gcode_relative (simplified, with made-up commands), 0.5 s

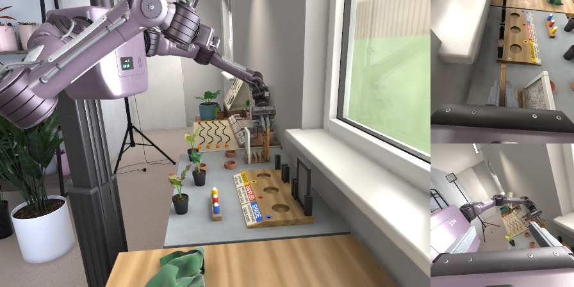R 405 -103 562, -21 97 -7, 91 17 -38, 110. L 521 461 154, 23 -66 -72, -94 -33 0, 9. Base. Camera 700 -906 522, -29 91 -30, 96 29 -5

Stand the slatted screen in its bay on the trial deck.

T1 G91 G1 X-0.4 Y0.1 Z0.1
T2 G91 G1 X21.7 Y-56.4 Z61.7 A0.0 B0.0 C0.0 S5.9
